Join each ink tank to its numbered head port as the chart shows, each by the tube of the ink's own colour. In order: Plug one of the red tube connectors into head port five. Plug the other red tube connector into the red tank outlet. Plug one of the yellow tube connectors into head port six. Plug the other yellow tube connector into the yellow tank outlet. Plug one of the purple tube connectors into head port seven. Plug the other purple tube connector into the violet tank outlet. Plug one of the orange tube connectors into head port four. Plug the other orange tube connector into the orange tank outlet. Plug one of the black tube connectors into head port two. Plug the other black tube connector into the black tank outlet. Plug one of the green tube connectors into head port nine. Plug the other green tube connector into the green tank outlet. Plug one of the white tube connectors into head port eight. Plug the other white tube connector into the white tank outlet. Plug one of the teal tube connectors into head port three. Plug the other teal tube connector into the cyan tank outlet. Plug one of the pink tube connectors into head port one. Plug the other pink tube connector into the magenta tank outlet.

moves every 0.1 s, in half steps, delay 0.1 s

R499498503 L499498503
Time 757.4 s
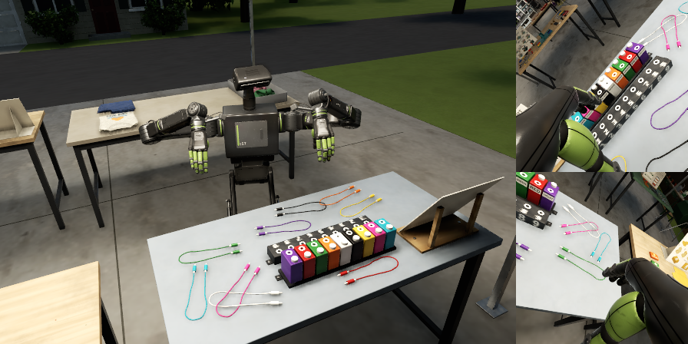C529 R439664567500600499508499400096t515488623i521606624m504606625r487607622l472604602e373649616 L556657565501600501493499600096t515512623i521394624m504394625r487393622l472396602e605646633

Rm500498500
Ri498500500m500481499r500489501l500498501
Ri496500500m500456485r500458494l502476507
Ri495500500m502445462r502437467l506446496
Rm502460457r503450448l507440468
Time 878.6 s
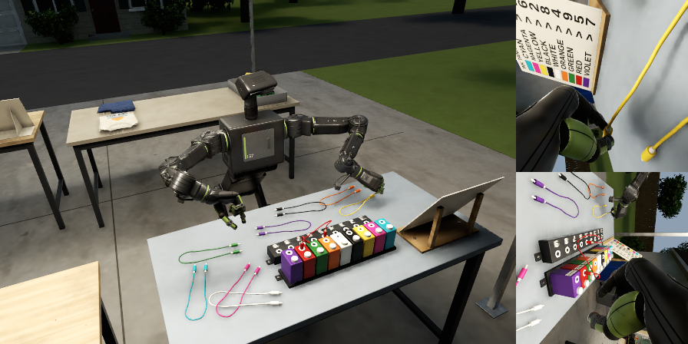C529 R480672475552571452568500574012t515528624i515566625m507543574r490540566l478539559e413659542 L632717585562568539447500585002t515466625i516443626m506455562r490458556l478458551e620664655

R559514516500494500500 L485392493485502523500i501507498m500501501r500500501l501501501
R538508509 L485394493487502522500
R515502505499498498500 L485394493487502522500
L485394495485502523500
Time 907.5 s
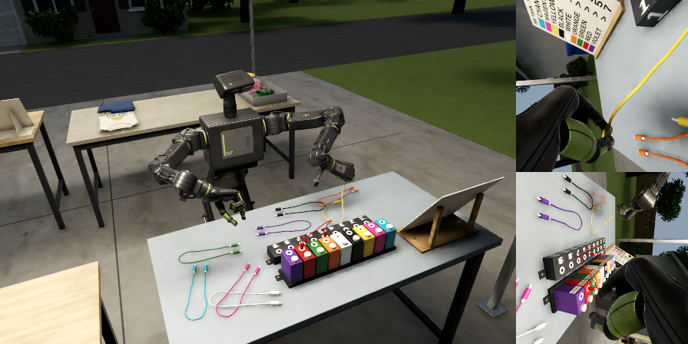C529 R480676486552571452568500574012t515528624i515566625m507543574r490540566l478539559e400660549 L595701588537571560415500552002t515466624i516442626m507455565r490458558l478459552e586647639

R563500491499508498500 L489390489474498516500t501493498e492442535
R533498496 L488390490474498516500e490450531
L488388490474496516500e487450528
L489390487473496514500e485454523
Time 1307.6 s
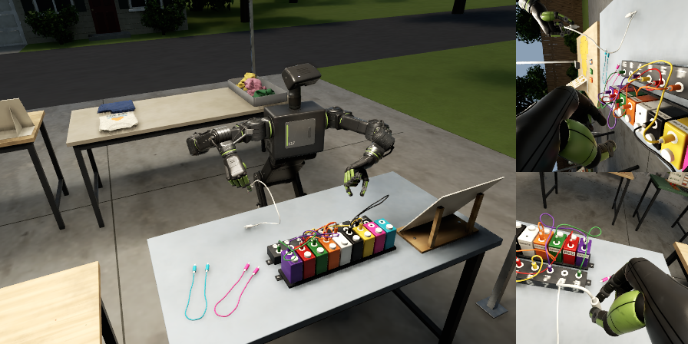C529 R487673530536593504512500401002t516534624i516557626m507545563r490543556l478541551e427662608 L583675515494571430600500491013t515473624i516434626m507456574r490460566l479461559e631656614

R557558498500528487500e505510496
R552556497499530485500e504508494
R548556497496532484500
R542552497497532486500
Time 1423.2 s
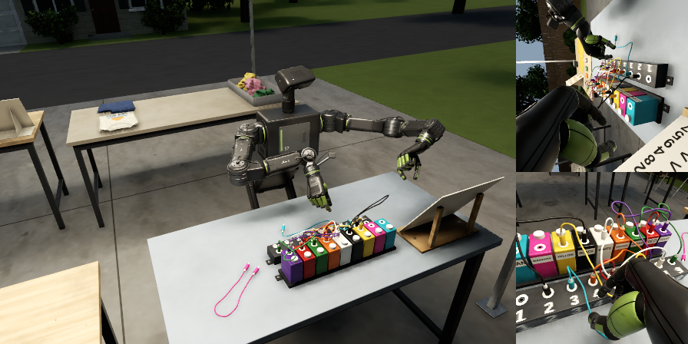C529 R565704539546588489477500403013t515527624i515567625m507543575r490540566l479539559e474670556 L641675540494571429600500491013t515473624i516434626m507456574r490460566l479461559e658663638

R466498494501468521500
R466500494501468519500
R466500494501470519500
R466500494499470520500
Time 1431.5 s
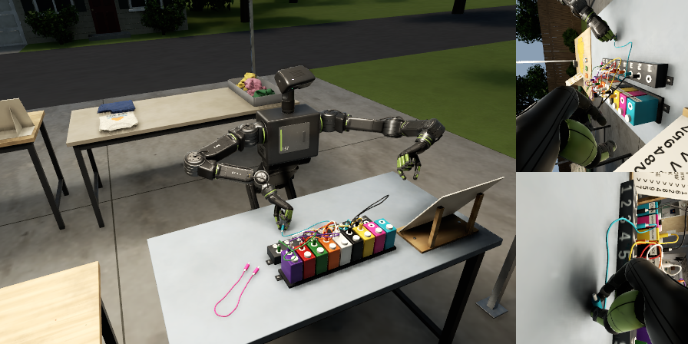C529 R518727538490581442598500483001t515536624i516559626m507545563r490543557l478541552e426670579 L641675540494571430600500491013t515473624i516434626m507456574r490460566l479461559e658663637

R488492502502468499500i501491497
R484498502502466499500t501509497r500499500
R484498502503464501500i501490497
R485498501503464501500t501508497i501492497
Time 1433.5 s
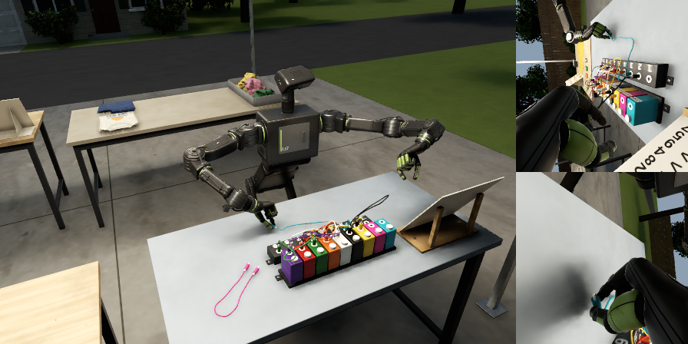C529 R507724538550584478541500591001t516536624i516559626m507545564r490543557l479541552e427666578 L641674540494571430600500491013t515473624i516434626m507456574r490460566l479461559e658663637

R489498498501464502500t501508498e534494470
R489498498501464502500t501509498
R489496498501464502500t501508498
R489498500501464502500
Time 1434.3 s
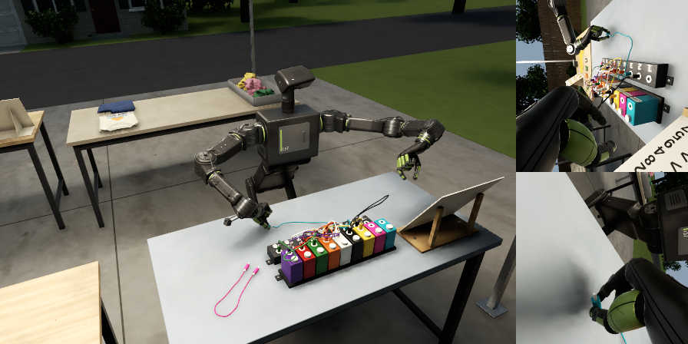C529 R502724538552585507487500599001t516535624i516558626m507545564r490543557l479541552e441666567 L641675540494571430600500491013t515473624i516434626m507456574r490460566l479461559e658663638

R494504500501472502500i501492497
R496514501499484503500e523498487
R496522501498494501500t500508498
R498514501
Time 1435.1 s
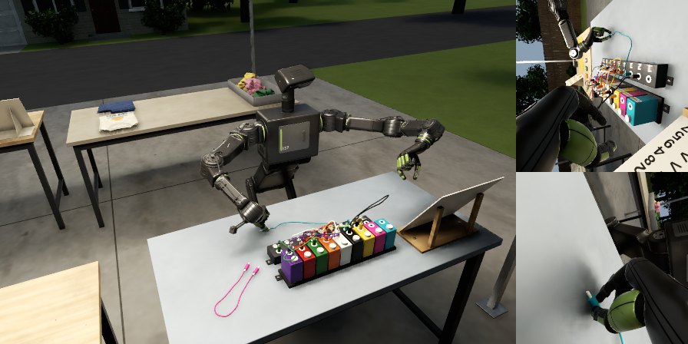C529 R500728538549585517467500594000t514537624i516557625m507545565r490543557l479541552e447666564 L641675540494571430600500491013t515473624i516434626m507456574r490460566l479461559e659662638

Rt502506498i501494498m499500500r500499500l500500501
Rt503503499i501495499m499499501r500499501
Rt502501500i501494499m500499503r500499502l501499502
Rt502501500r500499502l501499502
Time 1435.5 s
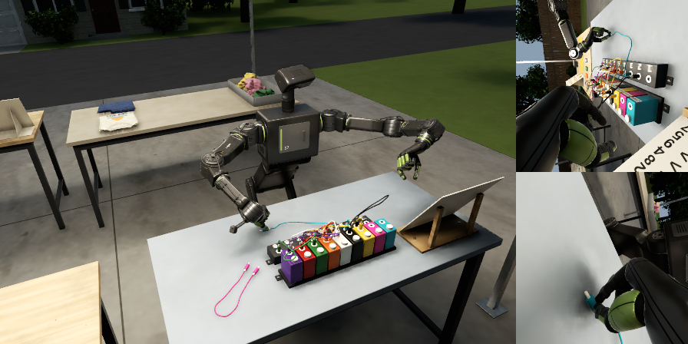C529 R500727538549586517467500594000t514542622i516555625m506545565r490542558l478541552e447666564 L641675540494571429600500491013t515473624i516434626m507456574r490460566l479461559e659662638

Ri501494498m500500502r500500502
hold
hold
hold
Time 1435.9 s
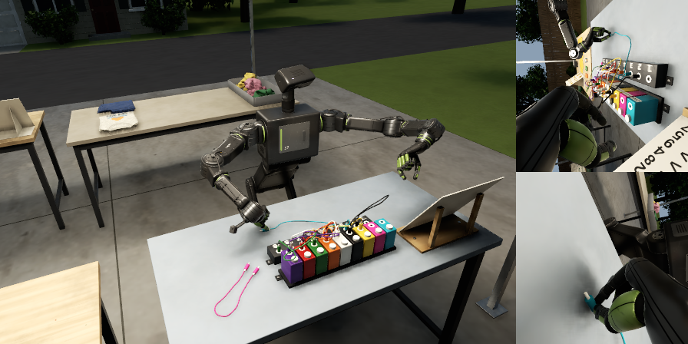C529 R500727538549586517467500594000t513540623i517554625m506544567r490542560l479540554e447666564 L641675540494571429600500491013t515473624i516434626m507456574r490460566l479461559e658662638

Rt503503500m500500501
Rt501501500i500498500
Rt500499500i500501500m500500499
Rt500497500i500502500m500500499
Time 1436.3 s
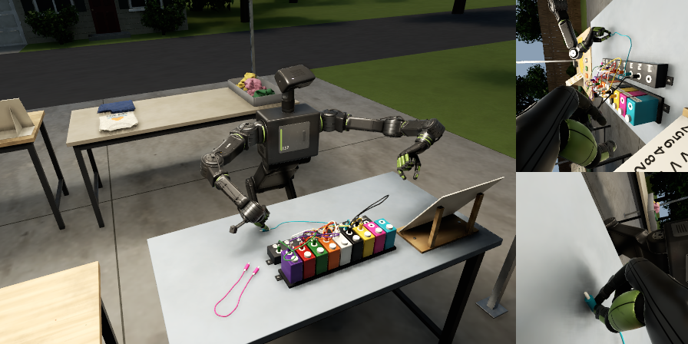C529 R500727538549586517467500594000t512541623i516554625m506544568r490542560l479540554e447666564 L641675540494571429600500491013t515473624i516434626m507456574r490460566l479461559e658662638

Rt501494500i500504499
Rt502488501i499511500m500500502r500500502l500500502
Rt504485502i499512500m500499504
Rt505486502i499507501
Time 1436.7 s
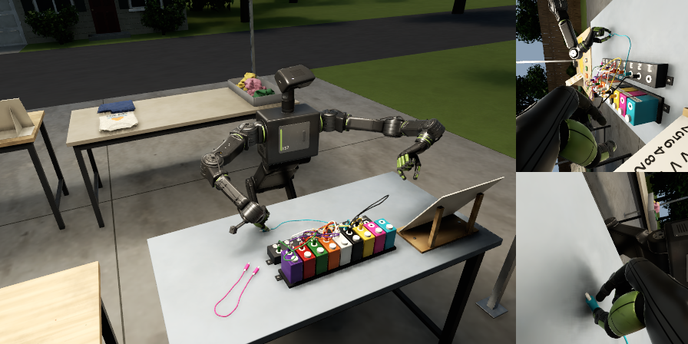C529 R500728538548586517467500594005t512533623i516562625m506544568r490542561l479540556e447666564 L641675539494571430600500491013t515473624i516434626m507456574r490460566l479461559e658662638

Rt502495501m500499503r500500502l500500502
Rt500501500m500500502
Rt499504500m500500502r500500502l500500502
Rm500501502
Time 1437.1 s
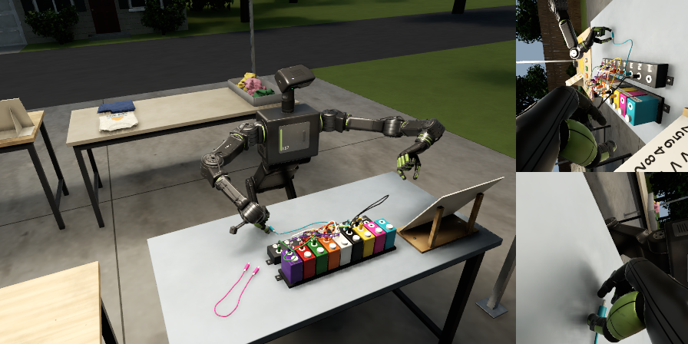C529 R500728538548586517467500594014t515525624i515567626m506543572r490542563l478540558e447666564 L641674540494571430600500491013t515473624i516434626m507456574r490460566l479461559e659662638

Rr500499501
R501482502r500499501l501499501
R501460502
R499444503499504498500r500499501
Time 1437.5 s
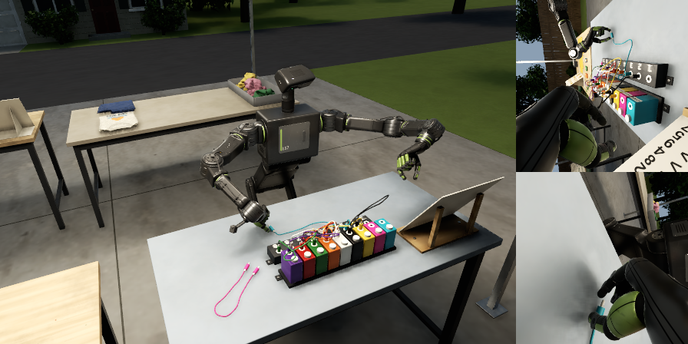C529 R500726538548586517467500594012t515527624i515566626m506544574r490541565l479539559e447666564 L641675539494571430600500491013t515473624i516434625m507456574r490460566l479461559e659662638

R499440503499512498500
R499456503500522500500
R497482503501530497500
R498496505500534496500
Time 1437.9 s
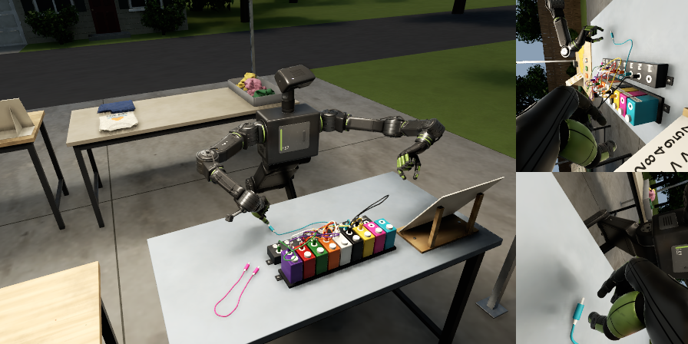C529 R500715538551586511478500598012t515527624i515566626m506544574r490540566l479539560e443662566 L641674540494571429600500491013t515473624i516434626m507456574r490460566l479461559e659662638

R498500505501536497500
R500500504499538498500
R500500506499536496500
R500500506499536496500
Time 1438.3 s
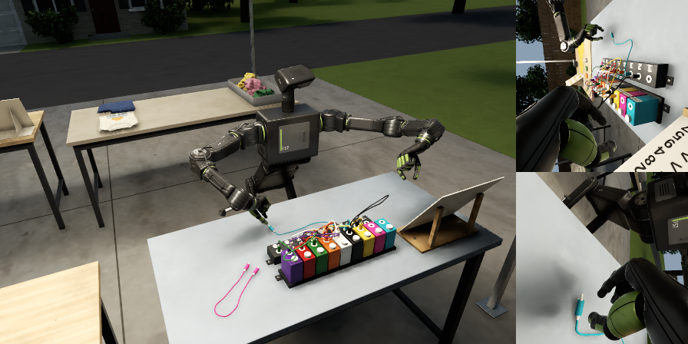C529 R500716538553584497506500600012t515527624i515566626m506544574r490540566l479539560e435663572 L641675540494571430600500491013t515473624i516434626m507456574r490460566l479461559e659662638

R500500504499536496500
R500500504499536496500
R500498506499536498500
R500498506499536498500
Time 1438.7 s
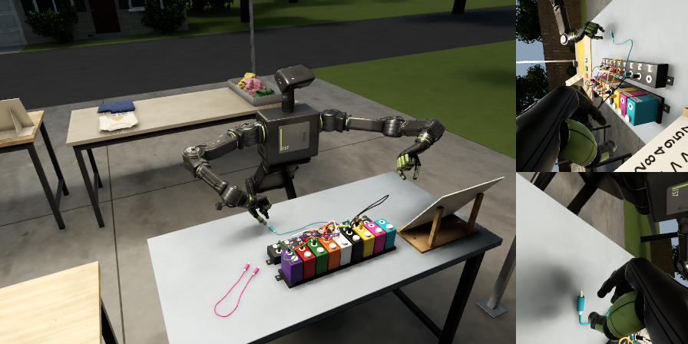C529 R500716538552583481533500594012t515527624i515566626m506544574r490540566l479539560e426664579 L641675540494571430600500491013t515473624i516434626m507456574r490460566l479461559e659662638

R500500504499536496500
R500500504499536496500
R502498506499536496500
R502498506497536497500
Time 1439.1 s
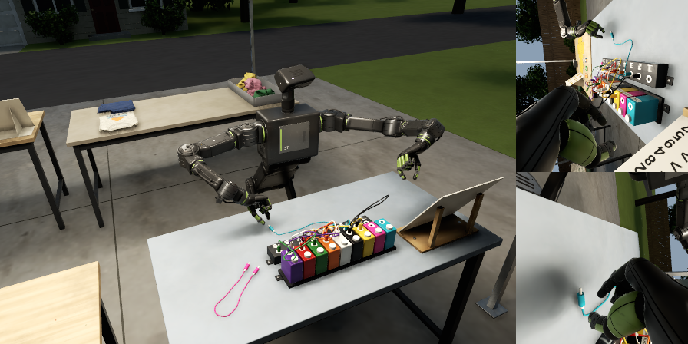C529 R500716538547582467558500582012t515527624i515566626m506544574r490540566l479539560e420664586 L641674540494571430600500491013t515473624i516434626m507456574r490460566l479461559e658662638

R502500506497536499500
R501500504497536499500
R501500504497536499500
R502498506497536499500
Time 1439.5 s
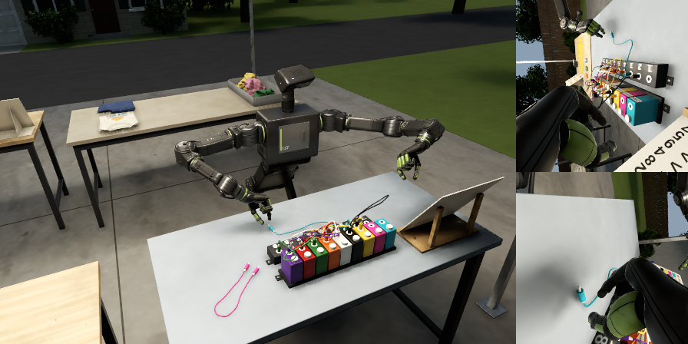C529 R500717538537581454578500563012t515527624i515566626m506544574r490540566l479539560e415664593 L641674540494571430600500491013t515473624i516434626m507456574r490460566l479461559e658662638

R502498506497536497500
R501500504495536498500
R501500504497536499500
R504498505497536499500
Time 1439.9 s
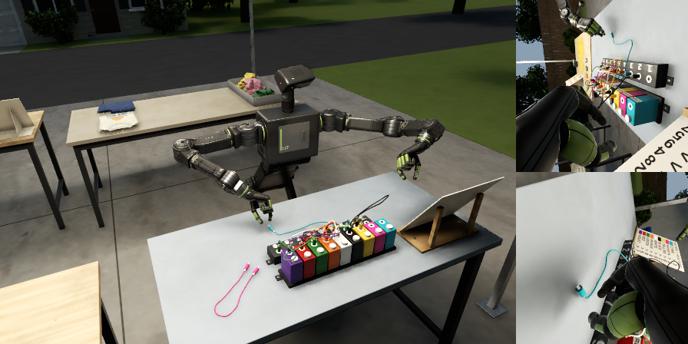C529 R500717538523579444592501539012t515527624i515566626m506544574r490540566l479539560e412664599 L641674540494571430600500491013t515473624i516434626m507456574r490460566l479461559e658662638

R504498505497536499500
R503500503497536499500
R503500503498536501500
R505498502496536501500
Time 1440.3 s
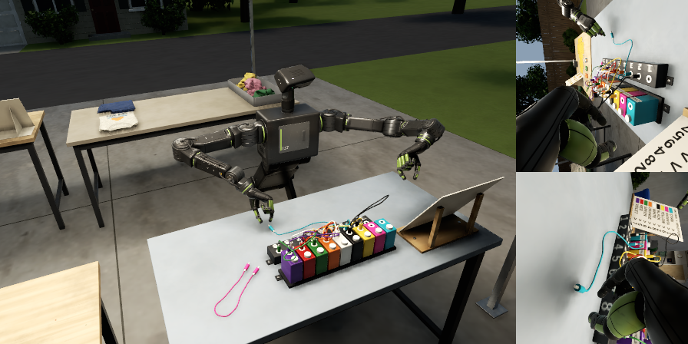C529 R500717538508579439599500513012t515527624i515566626m506544574r490540566l479539560e411664601 L641675540494571430600500491013t515473624i516434626m507456574r490460566l479461559e658662637

R505498502496536500500
R503498501496538500500
R503498501496538500500
R504498500496536500500
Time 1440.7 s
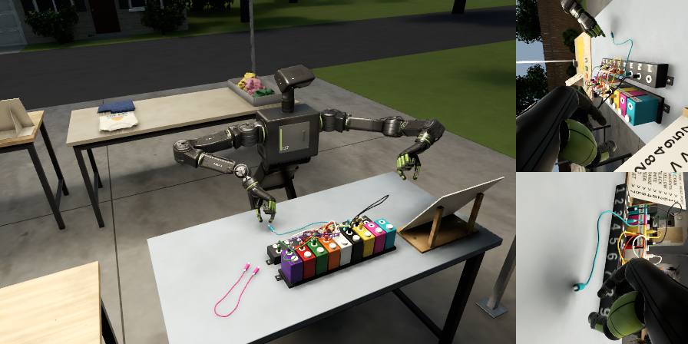C529 R500718538490577437599501485012t515527624i515566626m506544574r490540566l479539560e412665598 L641675540494571430600500491013t515473624i516434626m507456574r490460566l479461559e658662637

R504498500496536501500
R504498499496538501500
R504498499498538501500
R503498501498536501500e543486443
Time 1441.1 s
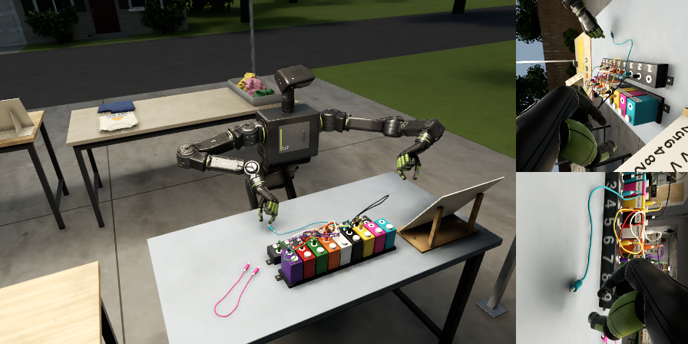C529 R501718538473576440591500459012t515527624i515566626m506544574r490540566l479539560e417667590 L641675540494571430600500491013t515473624i516434626m507456574r490460566l479461559e658662637

R503500501496536501500
R502498499497536503500
R503502501499536503500
R504500499497536503500
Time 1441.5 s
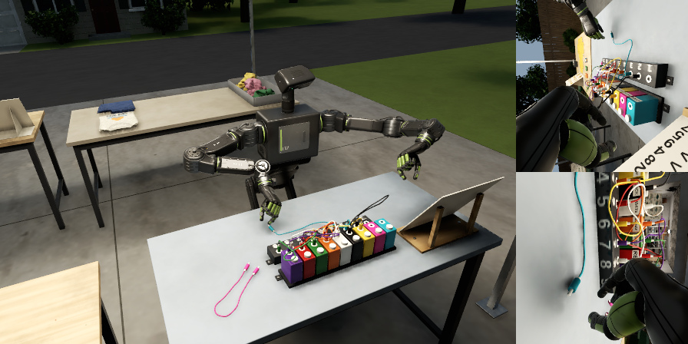C529 R501718538457575449577500436012t515527624i515566626m506544574r490540566l479539560e426666579 L641674540494571429600500491013t515473624i516434626m507456574r490460566l479461559e658662637

R504500499497538503500e560504450
R502500499499538503500
R502498499499536503500
R502500499499536503500
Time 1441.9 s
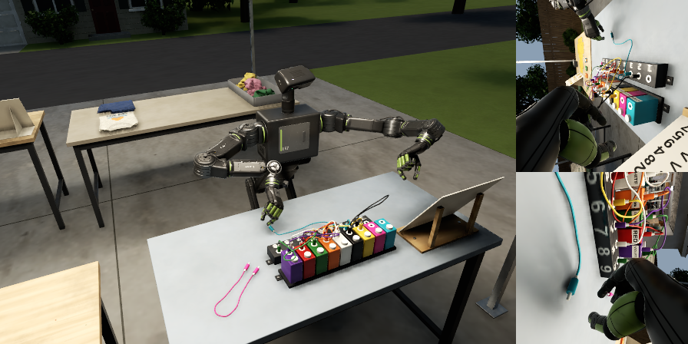C529 R501718538444573462556500417012t515527624i515566626m506544574r490540566l479539560e439667569 L641675540494571430600500491013t515473624i516434626m507456574r490460566l479461559e658663637

R501500497497536503500
R501500497497536503500
R501500497499536503500e557480474
R499502498501534504500e557452474
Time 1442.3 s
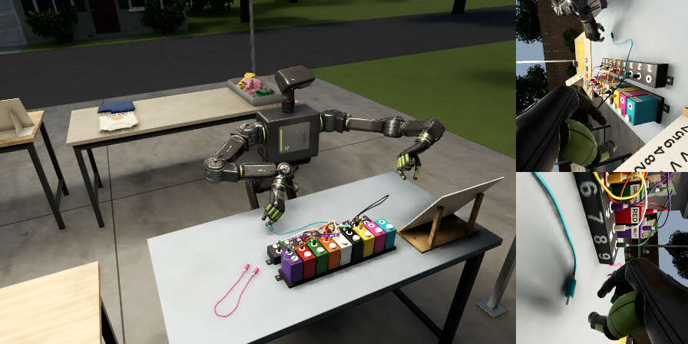C529 R501719538434572478531500405012t515527624i515566626m506544574r490540566l479539560e450670563 L641675540494571430600500491013t515473624i516434626m507456574r490460566l479461559e658663638

R499500498500530504500e551448481 Le499502498
R500500500499520503500e532468488
hold
hold
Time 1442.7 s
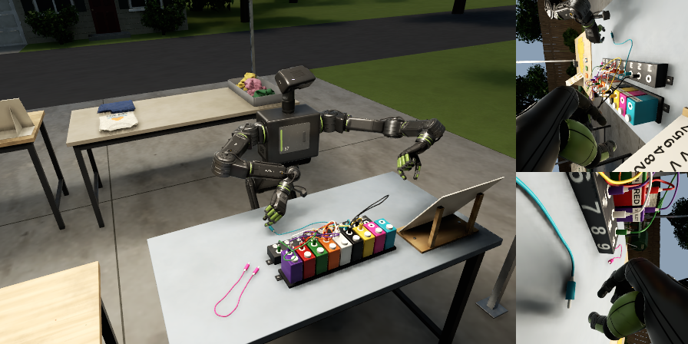C529 R501719538430570491513500401012t515527624i515566626m506544574r490540566l479539560e460661559 L642675540494571429600500491013t515473624i516434626m507456574r490460566l479461559e658663637

hold
hold
R498500501
hold
hold
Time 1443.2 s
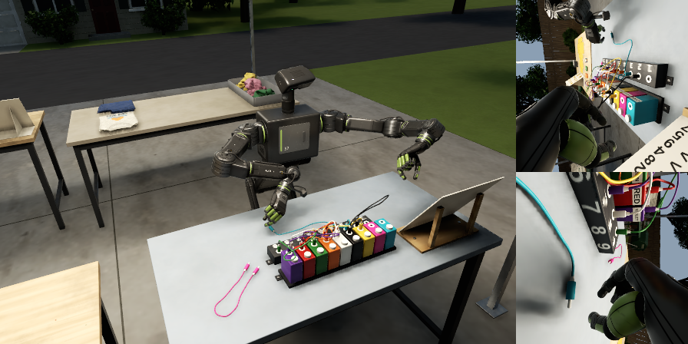C529 R501719538430570491513500401012t515527624i515566626m506544574r490540566l479539560e460661559 L641675540494571429600500491013t515473624i516434626m507456574r490460566l479461559e658663638

R498498501500510496500e504492499
R500498500499520492500e514490497
R504498499498528490500e519486495
R504498499500532489500e518488496
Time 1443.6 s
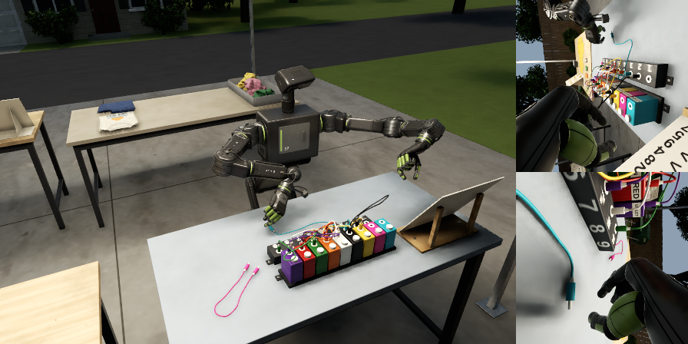C529 R501719538431573496506500400012t515527624i515566626m506544574r490540566l479539560e461660558 L641675540494571429600500491013t515473624i516434626m507456574r490460566l479461559e658663637

R504498499500532487500e514488497
R504498499498532488500e514492497
R504496499498532488500e512490498
R502498499497532486500
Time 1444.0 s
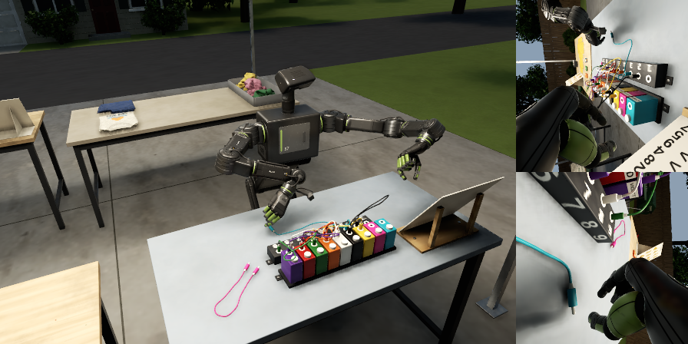C529 R503720538439578511481500402012t515527624i515566626m506544574r490540566l479539560e465658557 L641675540494571430600500491013t515473624i516434626m507456574r490460566l479461559e658663637

R502500499495532487500e508492499
R500498500496532489500e515484499
R502498499494532489500e515482499
R502498499494532489500e513482500
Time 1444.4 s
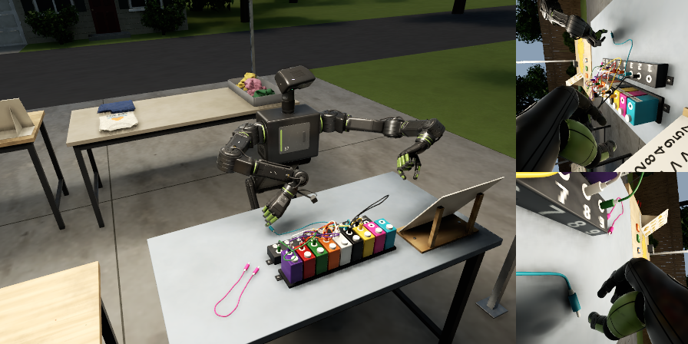C529 R504720538451584523458500409012t515527624i515566626m506544574r490540566l479539560e466656557 L641674540494571429600500491013t515473624i516434626m507456574r490460566l479461559e658663637

R502498499494532489500e511482500
R500498500492532490500e509482501
R500498500492532490500e509482501
R503498501492532490500e513478501
